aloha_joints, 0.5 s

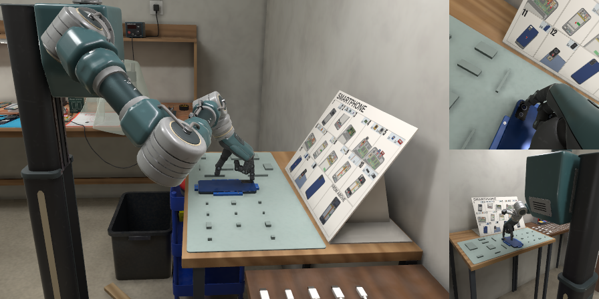R joints 48 40 -78 122 28 -82 84, 428 -20 888, -14 14 -98, 99 -4 -15, 60, tips 15 -3 124, 17 100 126, 6 44 74, -10 40 66, -22 39 59. Torso joints 766. Base. Camera 308 -979 1306, 9 94 -33, 100 -8 2
[0.842, 0.691, -1.356, 2.135, 0.486, -1.436, 1.471, 0.63, 0.015, -0.003, 0.124, 0.017, 0.100, 0.126, 0.006, 0.044, 0.074, -0.010, 0.040, 0.066, -0.022, 0.039, 0.059, 0.766, 0.000, 0.000, 0.000]

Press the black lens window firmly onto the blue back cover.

[0.945, 0.836, -1.327, 2.446, 0.492, -1.659, 1.459, 0.75, 0.015, -0.012, 0.123, 0.016, 0.105, 0.124, 0.006, 0.044, 0.074, -0.010, 0.040, 0.066, -0.021, 0.039, 0.060, 0.766, 0.000, 0.000, 0.000]
